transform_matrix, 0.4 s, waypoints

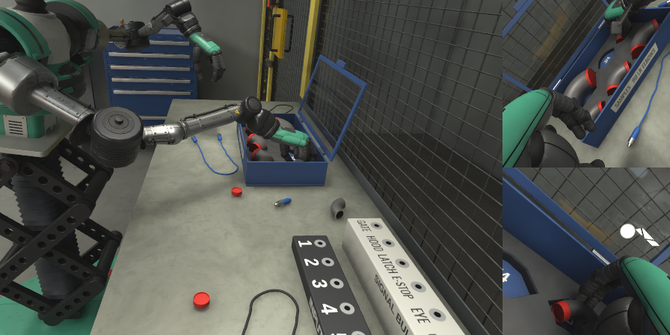R 726 -132 30, 28 -8 -96, 96 -1 29, 13, tips 12 35 123, 24 62 126, 7 64 127, -10 43 56, -22 42 51. L 468 171 198, 0 0 -100, -91 42 0, 32, tips 15 -23 125, 24 -71 125, 6 -70 125, -10 -40 66, -22 -39 60. Base. Camera 483 -994 462, 11 89 -45, 99 -10 5
right matrix: 0.036 0.958 0.284 0.726 0.997 -0.015 -0.075 -0.132 -0.068 0.286 -0.956 0.030; gripper: 0.013; thumb: 0.012 0.035 0.123; index: 0.024 0.062 0.126; middle: 0.007 0.064 0.127; ring: -0.010 0.043 0.056; little: -0.022 0.042 0.051
left matrix: -0.421 -0.907 0.005 0.468 -0.907 0.421 0.002 0.171 -0.004 -0.004 -1.000 0.198; gripper: 0.032; thumb: 0.015 -0.023 0.125; index: 0.024 -0.071 0.125; middle: 0.006 -0.070 0.125; ring: -0.010 -0.040 0.066; little: -0.022 -0.039 0.060
base: 0.000 0.000 0.000

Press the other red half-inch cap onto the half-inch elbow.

right matrix: 0.036 0.959 0.280 0.727 0.997 -0.015 -0.076 -0.132 -0.069 0.282 -0.957 0.028; gripper: 0.019; thumb: 0.012 0.031 0.123; index: 0.024 0.066 0.125; middle: 0.007 0.067 0.127; ring: -0.010 0.042 0.056; little: -0.021 0.041 0.051
left matrix: -0.421 -0.907 0.004 0.468 -0.907 0.421 0.002 0.171 -0.003 -0.003 -1.000 0.198; little: -0.021 -0.039 0.060
